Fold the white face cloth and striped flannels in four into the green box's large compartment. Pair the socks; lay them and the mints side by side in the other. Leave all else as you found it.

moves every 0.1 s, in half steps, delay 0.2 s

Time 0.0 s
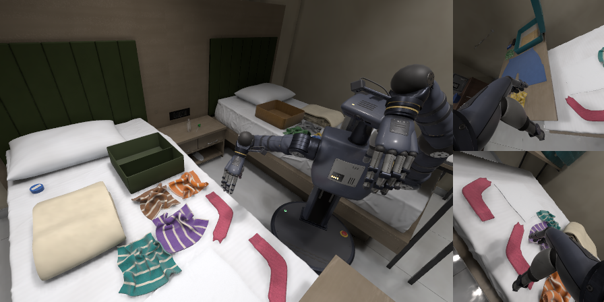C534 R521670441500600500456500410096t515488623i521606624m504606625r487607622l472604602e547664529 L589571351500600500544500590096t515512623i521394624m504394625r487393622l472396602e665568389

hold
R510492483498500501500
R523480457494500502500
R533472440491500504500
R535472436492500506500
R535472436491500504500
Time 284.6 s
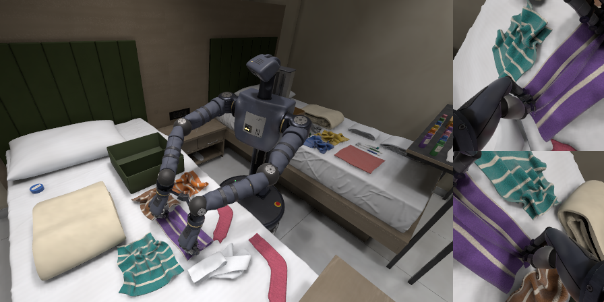C534 R441703417516592535441538429000t515543625i522552626m505551627r488548622l472550609e451628496 L479703380536592514575463555000t518460625i522448626m506450625r487452622l472450609e551636421

Rt500477501i498517499m500515500r501508498l502512499 Lt498523501i499482499m499484500r501489499l502487499
Rt500491500i499507499m500506499r501504498l502506499 Lt500508500i500493499m499494500r501495500l501494499
Rl501503500
Rt500501500i500499500r500503500 Li500501500
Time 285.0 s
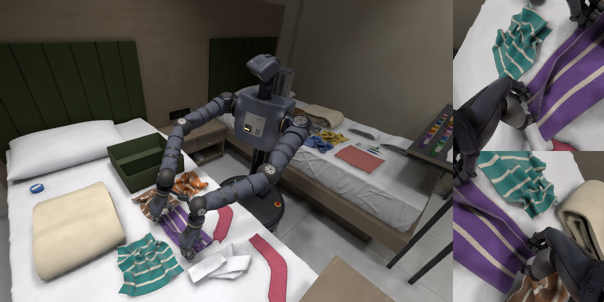C534 R441703417516592536440538429039t515520624i521574625m504574625r488570622l472574609e451627496 L479703380536592513575462555039t515481624i521426625m504427625r487428622l472425610e551636421

Lt500499500
R500500497498500501500
R498498497495500503500 L496498498496500505500
R495498496490500507500 L494498495493500510500
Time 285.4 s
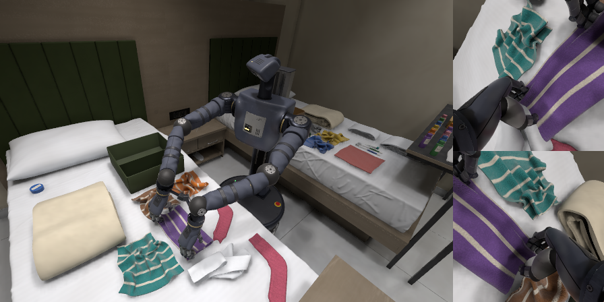C534 R441703417516592535440538429039t515520624i521574625m504573625r488574622l472576609e451627496 L479703380536592513575462555039t515480625i521426625m504426625r487426622l472424609e551636421

R493498497489500508500 L495500493492500513500
R495498496489500508500 L495500493492500513500
R495498496489500508500 L494498495494500512500
R495500496489500508500 L494498495493500510500
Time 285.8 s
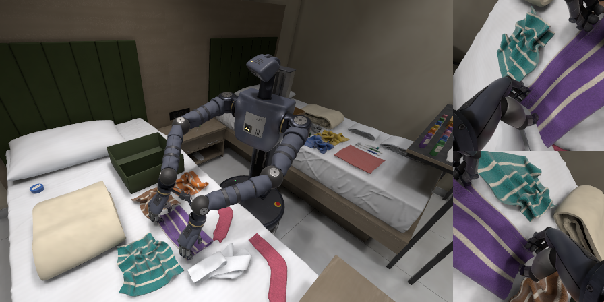C534 R440702416512595530439531427039t515520624i521574625m504573625r488574622l472576609e448627498 L478703379531595509577469556039t515480625i521426625m504426625r487426622l472424609e555637419

R492500496489500508500 L494498495491500511500
R494498495487500509500 L494498495492500513500
R495498496488500511500 L495500493492500513500
R495500496490500510500e493492507 L494500495492500513500
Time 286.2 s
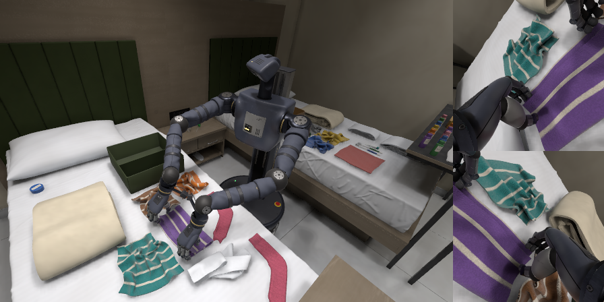C534 R438702415505598520437519424039t515520624i521574625m504573625r488574622l472576609e446626501 L476702378521598503580481558039t515480625i521426625m504426625r487426622l472424609e560639417

R495500496489500508500 L494498495492498513500e517500490
R495498496489500508500 L494498495492500513500
R492498496489500508500 L494498495491500511500
R492498496489500508500 L494500495491500511500
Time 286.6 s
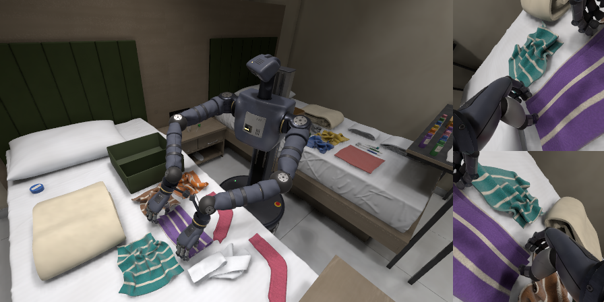C534 R437702413498599512436508423039t515520624i521574625m504573625r488574622l472576609e444625503 L474702376512599497580492559039t515480625i521426625m504426625r487426622l472424609e564640415

R495498496485500510500 L494498495490500514500
R497496495484500512500 L494496495490500517500
R495494496485500513500 L493492493488500518500
R495494496483500514500 L493494493488500518500
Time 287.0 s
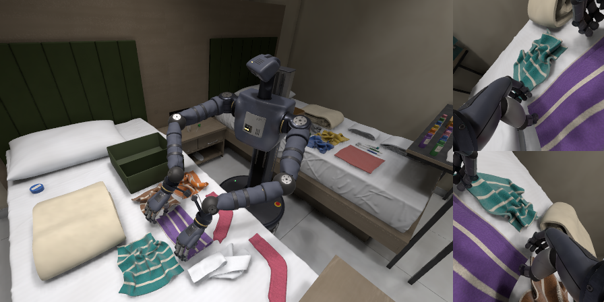C534 R435702412492600503436497423039t515520624i521574625m504573625r488574622l472576609e442626505 L473702375503600491581503559039t515480625i521426625m504426625r487426622l472424609e568642414

R495496496483500514500 L493496493487500516500
R495494496485500513500e496502505 L493492493487500516500
R493482497490502510500 L495482496491500511500
R496470498 L498472497496500505500
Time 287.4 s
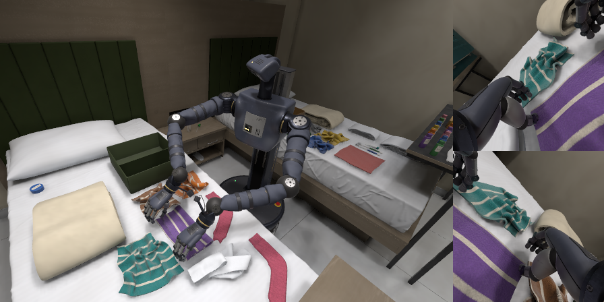C534 R434700411482598491438481424039t515520624i521574625m504573625r488574622l472576609e441627507 L471701373490598482579518558039t515480625i521426625m504426625r487426622l472424609e572645414

R499464498497500502500 L496464498498500504500
R497464500 L497464500
R497464500498500501500 L499464498498500501500
R500466500 L502464499
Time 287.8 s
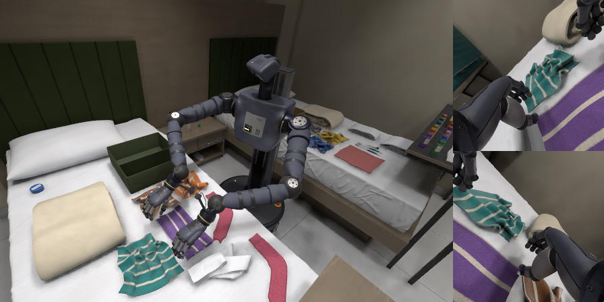C534 R432694410477596486438474426039t515520624i521574625m504573625r488574622l472576609e440625508 L469694372484596477578526557039t515480625i521426625m504426625r487426622l472424609e575645413

R509464516502496496500e485470518 L517464503503504498500
R516464533505492494500e479464529 L533464509507506493500e532468480
R519464541509492491500 L541464513509508491500
R522466541510492490500 L541464513509510491500
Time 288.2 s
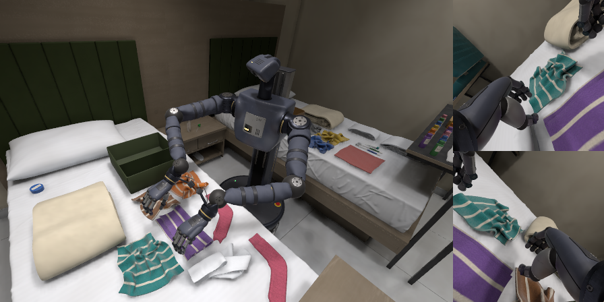C534 R433686412478597486439475425038t515520624i521574625m504573625r488574622l472576609e438620511 L472687372485597479579525556039t515480625i521426625m504426625r487426622l472424609e577642411

R520466539510492490500 L540466511510510490500
R520464539510492490500 L540466511510508490500
R520464539509490489500 L540464511510508490500
R519468538507490490500e487470534 L537466511509508491500
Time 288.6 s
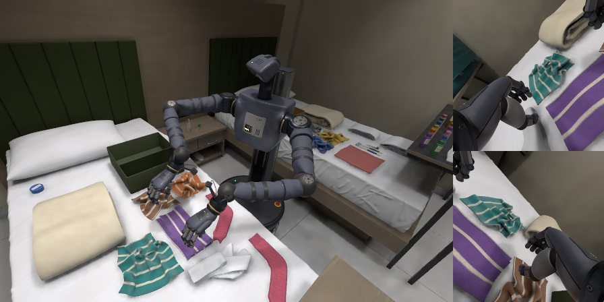C534 R438679421485599491443484420038t515520624i521574625m504573625r488574622l472576609e433614518 L481679375490599486584516552038t515480625i521426625m504426625r487426622l472424609e585635407

R512480524 L522480507505506494500
L507494503
R500500500502500499500
hold
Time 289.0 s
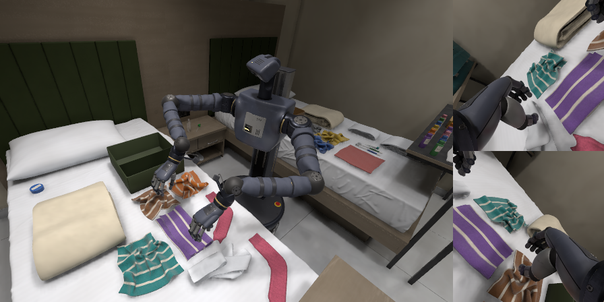C534 R442673428491599495446491416038t515520624i521574625m504573625r488574622l472576609e430608525 L487673377495599491587509548038t515480625i521426625m504426625r487426622l472424609e590631405

hold
hold
hold
L502500499
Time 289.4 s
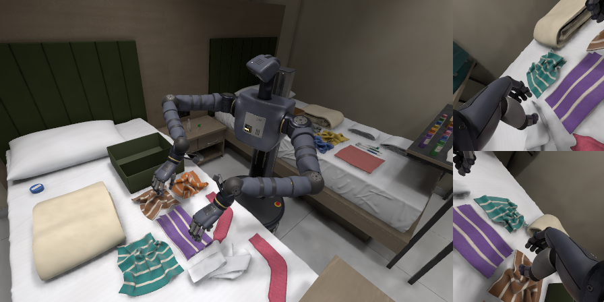C534 R442673428491599495446491416038t515520624i521574625m504573625r488574622l472576609e430608524 L487674377495599491587509548038t515480625i521426625m504426625r487426622l472424609e590631405

L502500499
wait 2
R509506489502486499500t500491500i500509500m500509500r500509500l501507500 L530488501501508502500
R518510477502474496500t500484500i500516500m500516500r500515500l501514500 L559476505502516503500
R524510471502468496500r500514500 L572470505502520506500
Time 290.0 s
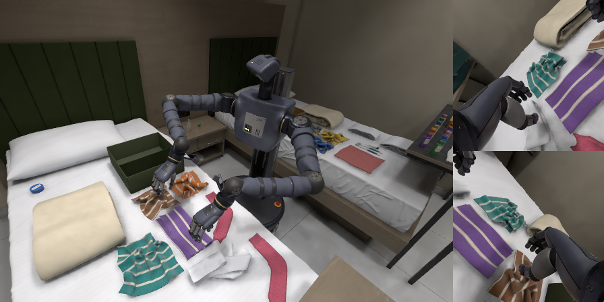C534 R442673428491600495446491416038t515520624i521574625m504573625r488574622l472576609e430608524 L487674377495599491587509548038t515480625i521426625m504426625r487426622l472424609e590631405

R524508471502466496500m500508500l500506499 L572470505502520506500
R522512472502468496500r500503500l499503499 L571472506502520503500
R520512473501468494500 L571470506502520503500e573480510
R523512474501468494500l499504499 L572470505503520505500
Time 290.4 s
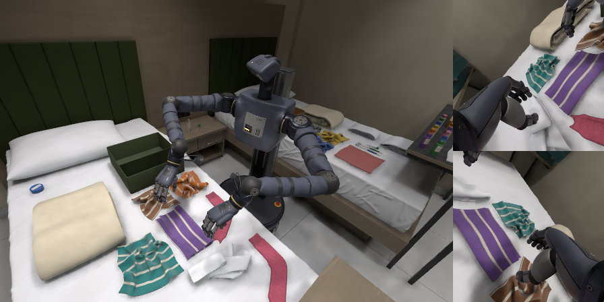C534 R446676422495600496466495406069t515505624i521589625m504589625r488589622l473588609e431609522 L501668378491599493592511536038t515480625i521426625m504426625r487426622l472424609e607629405

R523510474502468496500 L569470505503520505500
R522514475502466499500e513508476 L556478507502516503500e533492509
R517520476500464500500e511514478 L542486507501510502500e534488510
R517524478500464500500 L533490509501508502500e532490511
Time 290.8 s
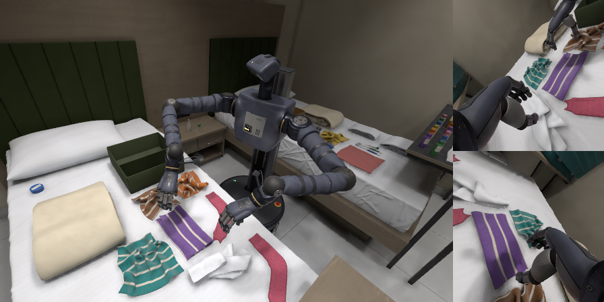C534 R452678416499600497490497401070t515504624i521589625m504589625r488590622l472591609e433611517 L516662379486599496596514522038t515480625i521426625m504426625r487426622l472424609e622626408

R517522478500464500500 L532488507500508500500
R518522477500462500500 L533488509500508500500
R517524478501462502500 L535488507501508502500
R517522478501464502500 L535488507501508502500
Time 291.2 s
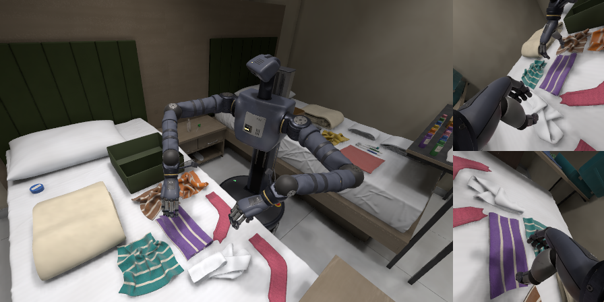C534 R455682412500600498513498401070t515504624i521589625m504589625r488590622l472592608e436616512 L523659381485599497597515516038t515480625i521426625m504426625r487426622l472424609e630624411

R518520477501464502500 L533488509501508502500
R518522477501462502500 L533488509501508502500
R518524477501462502500 L533488509500508500500
R518524477500464500500 L533490509500508500500
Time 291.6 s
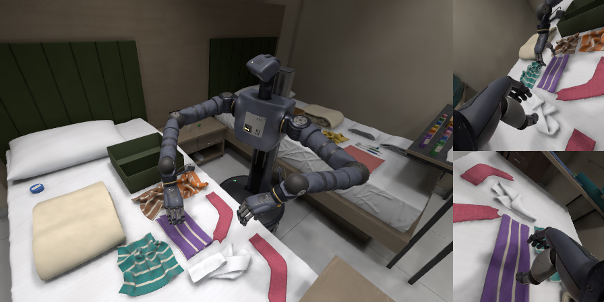C534 R459687407500600499540499408070t515504624i521589625m504589625r488590622l472592608e442625505 L531657382484599498598516510038t515480625i521426625m504426625r487426622l472424609e636622414

R518522480500466500500 L530490508501506502500
R511524488500478500500 L520492503
R505526497 L506496501500502500500
R498528501
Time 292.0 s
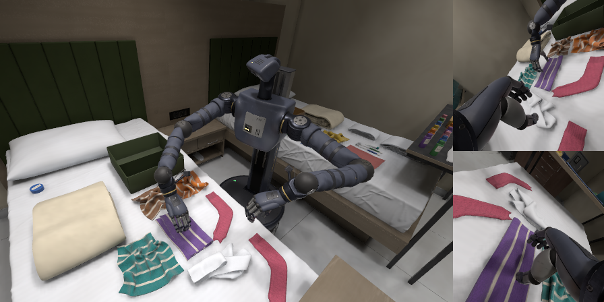C534 R463692402501600500564499423070t515504624i521589625m504589625r488590622l472592608e453631495 L538654384483599499598517505038t515480625i521426625m504426625r487426622l472424609e642621417

R497528502 L498500501
R500526500
R502524499
R500520500
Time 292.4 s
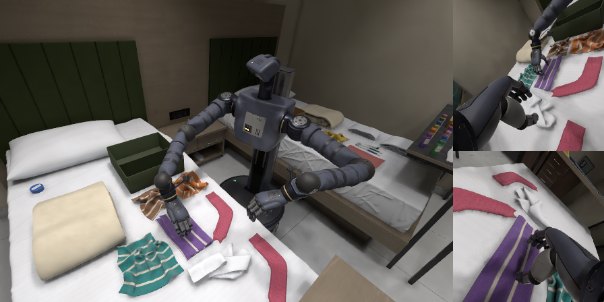C534 R464699401501600500568500427070t515504624i521589625m504589625r488590622l472592608e457635493 L539654385483599499598517504038t515480625i521426625m504426625r487426622l472424609e642621417

R497512500
R500506500
R500506500
R500508500
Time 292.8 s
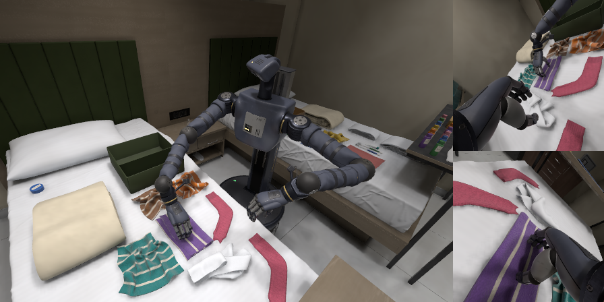C534 R464703401501600500568500427070t515504624i521589625m504589625r488590622l472592608e459637492 L539654385483599499598517504038t515480625i521426625m504426625r487426622l472424609e642621417

R500508500
hold
hold
hold
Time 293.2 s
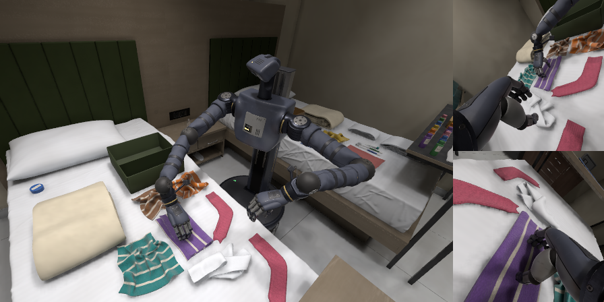C534 R464705401501600500568500427070t515504624i521589625m504589625r488590622l472592608e460638491 L539654385483599499598517504038t515480625i521426625m504426625r487426622l472424609e642621417

Rt500506500i500494500m500495500r500495500l500495501
hold
Rt500506500i500494500m500495500r500495500l500495500
Rt500505500i500494500m500495500r500495500l500496500
Rt500505500i500494500m500495500r500495500l500496500
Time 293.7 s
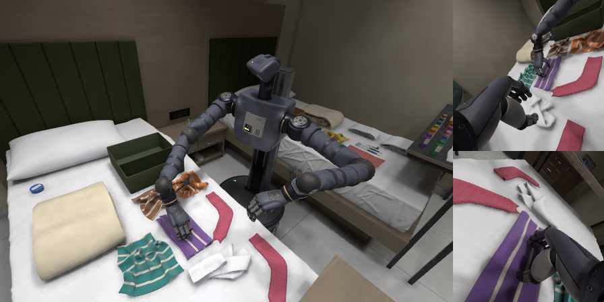C534 R464705401501600500568500427062t515508624i521585625m504585625r488585622l472587609e460638491 L539654385483599499598517504038t515480625i521426625m504426625r487426622l472424609e642621417

Ri500495500m500495500r500495500l500495500
Rt500505500i500495500m500495500r500495500l500495500
Ri500495500m500495500r500495500l500495500
Rt500504500i500495500m500495500r500495500l500495500
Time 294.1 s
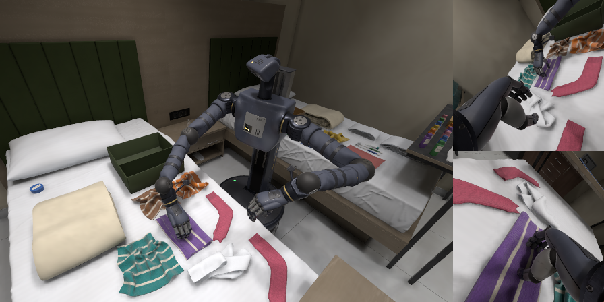C534 R464705401500600500568500427052t515513624i521579625m504580625r488580622l472581609e460638491 L539654385483599499598517504038t515480625i521426625m504426625r487426622l472424609e642621417

Rt500504500i500496500m500495500r500495500l500495500
Rt500504500i500496500m500495500r500495500l500495500
Rt500504500i500496500m500495500r500495500l500495500
Rt500505500i501496500m500495500r500495500l500495500
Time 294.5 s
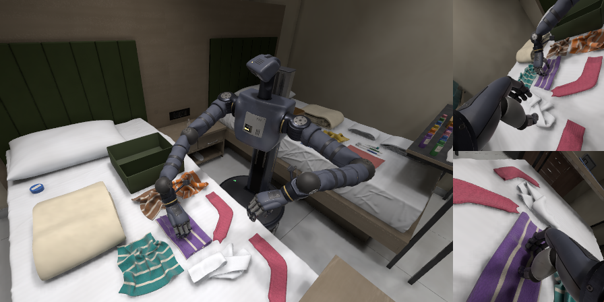C534 R464705401500600500568500427042t515517624i521574625m504574625r488573622l472575609e460638491 L539654385483599499598517504038t515480625i521426625m504426625r487426622l472424609e642621417

Ri501496500m500495500r500495500l500495500
Rt500505500i500496500m500495500r500495500l500495500
Rt500505500i500496500m500495500r500495500l500495500
Rt500505500i500496500m500495500r500495500l500495500
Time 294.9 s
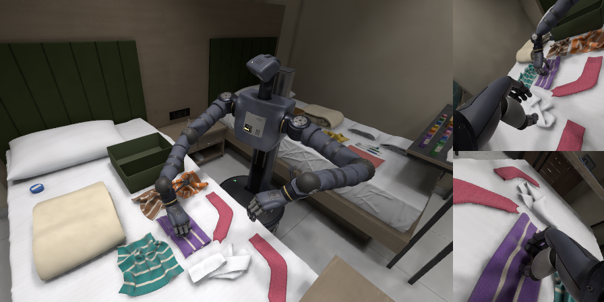C534 R464705401500600500568500427033t515521624i521569625m504569625r488567622l472568609e460638491 L539654385483599499598517504038t515480625i521426625m504426625r487426622l472424609e642621417

Rt500505500i500496500m500495500r500495500l500494500
Rt500506500i500495500m500494500r500495500l500494500
Rt500506500i500495500m500494500r500495500l500494500
Rt500506500i500495500m500494500r500495500l501494500
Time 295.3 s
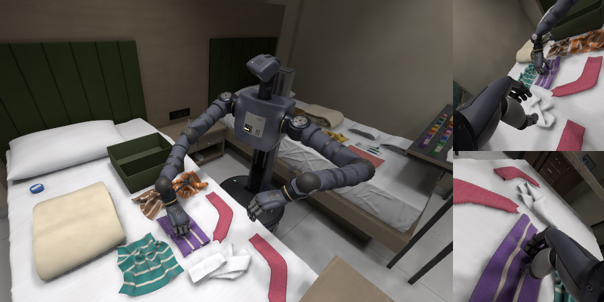C534 R464705401500600500568500427024t515526625i521564625m504563626r488561622l472562609e460638491 L539654385483599499598517504038t515480625i521426625m504426625r487426622l472424609e642621417

Rt500506500i500495500m500494500r500495500l501494500
Rt500507499i500495500m500494499r500494500l500494500
Rt500507499i500494500m500493499r500494500l500494500
Rt500507499i500494499m500493499r500494500
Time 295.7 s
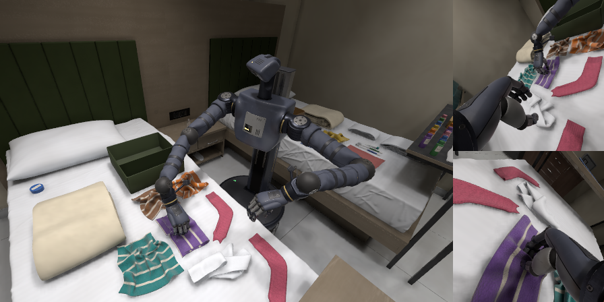C534 R464705401500600500568500427012t515531625i521559626m504557626r488555622l473554609e460638491 L539654385483599499598517504038t515480625i521426625m504426625r487426622l472424609e642621417

Ri500493499m500494499r500495499
Rt500503499i500493499m500493499
hold
Rt500503499i499493498r500499500
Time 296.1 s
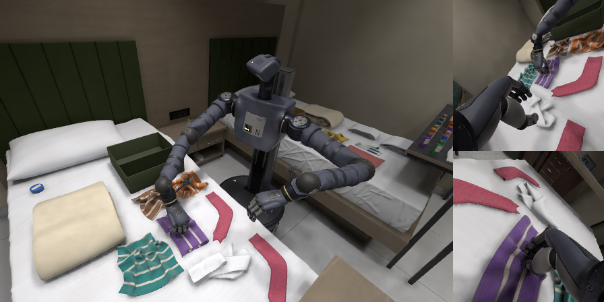C534 R464705401500600500568500427005t515533625i522554626m504552626r488548622l472549609e460638491 L540654385483599499598517504038t515480625i521426625m504426625r487426622l472424609e642621417

Rt502520494i499491497m501495497
Rt504536485i498484492m501491494
Rt506546476i497478488m502487492
hold
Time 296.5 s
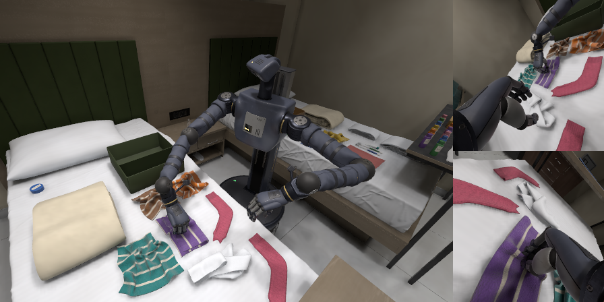C534 R464705401500600500568500427003t515533625i521551626m503550626r488547622l472549609e460638491 L540654385483599499598517504038t515480625i521426625m504426625r487426622l472424609e642621417

Ri498477488
Rt506543477i497476488
hold
Rm503486493
Rt506543476
Rm503486492
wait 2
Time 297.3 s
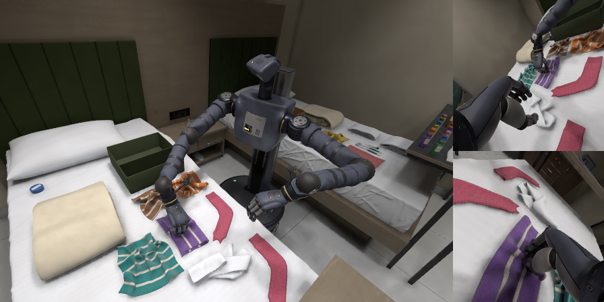C534 R464705401500600500568500427000t515536625i521552626m503550626r488547622l472549609e460638491 L539654385483599499598517504038t515480625i521426625m504426625r487426622l472424609e642621417

hold
hold
Ri497475487
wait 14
R500498500t505538481i498480491m502490494r499503501l499503501
R500496500t502514494i499501499m501508499r499516502l496513503
R498496501t500484500i500521501m500528500r498532501l498532501
R498494501t500471500i500534500m501529500r500529500l501533499
R498494501t500466500i500530498m502522499r501518499
R498494501t500481500i500516498m501514499r502511498l503511498
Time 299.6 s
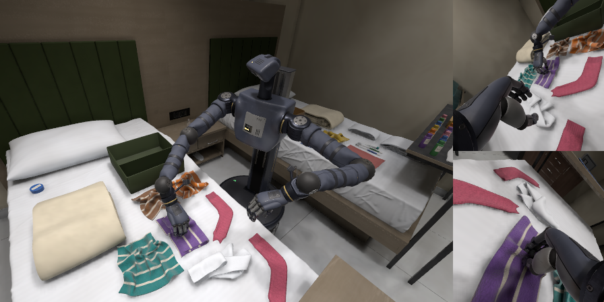C534 R463704401500600500568500427018t515532624i521563627m503567626r486569624l469571612e459637491 L539654385483599499598517504038t515480625i521426625m504426625r487426622l472424609e642621417

Rt500495499m501507499
R498498501t500501500i500499500
Rr500502500l500501499
R497500502l500502499
